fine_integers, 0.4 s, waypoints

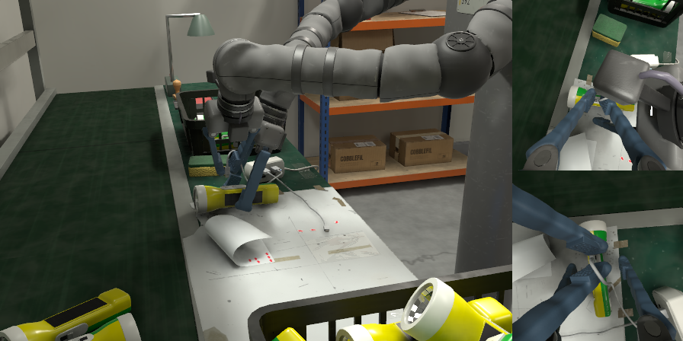R 659 153 30, 41 8 -91, 18 -98 0, 85. L 679 153 93, 10 -49 -87, -98 -18 -1, 10. Camera 739 1154 456, -11 -93 -35, -99 13 -3
65945,15279,3035,-30184,-2743,-6515,8518,67920,15343,9347,21119,-17680,5742,958

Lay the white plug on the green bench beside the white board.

61267,14152,8490,-30189,-2740,-6506,8518,67917,15340,9350,21119,-17680,5742,0
